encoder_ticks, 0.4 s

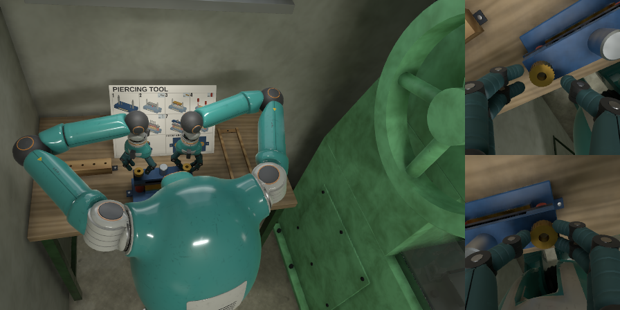R joints 96 51 -73 131 98 -87 -150, 290 -76 154, -1 -1 -100, -33 -94 1, 25, tips 0 -22 145, 12 20 147, -12 21 146. L joints 85 51 -59 128 96 -98 145, 314 94 169, 0 0 -100, -64 -77 1, 43, tips 0 31 146, 12 -30 147, -12 -29 147. Torso joints 485. Base. Camera -430 243 1216, 52 -37 -77, -38 -91 18
3139,2623,1220,3536,3160,1061,340,25,0,-22,145,12,20,147,-12,21,146,3017,2625,1378,3502,3141,931,3696,43,0,31,146,12,-30,147,-12,-29,147,485,0,0,2048

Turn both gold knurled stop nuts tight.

3140,2622,1221,3536,3161,1062,341,10,0,-6,139,12,5,142,-12,8,142,2998,2621,1363,3507,3111,943,3696,26,0,21,146,12,-20,147,-12,-21,147,485,0,0,2048
